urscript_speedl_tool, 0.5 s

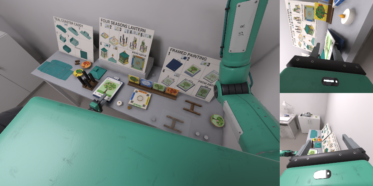R 78 110 473, -82 26 52, 43 -32 84, 110. L -249 710 371, 43 19 88, -8 98 -17, 44. Base. Camera 770, 0 87 50, 100 0 0

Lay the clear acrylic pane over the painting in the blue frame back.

speedl(in_tool([0.000, 0.000, 0.000, 0.00, 0.00, 0.00]), a=5) # right
rq_move(0) # right
speedl(in_tool([0.002, 0.001, -0.012, -0.07, 0.00, 0.00]), a=5) # left
rq_move(126) # left
set_base([0.000, 0.000, 0.000])
